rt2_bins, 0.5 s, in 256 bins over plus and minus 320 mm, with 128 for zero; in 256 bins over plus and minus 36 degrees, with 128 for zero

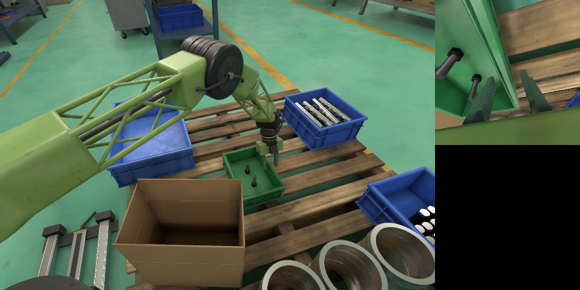R 1028 38 191, -14 -30 -94, 91 -40 0, 48. Camera 449 -315 977, 44 57 -70, 76 -65 -5

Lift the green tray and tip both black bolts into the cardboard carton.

0 128 128 115 128 128 128 166
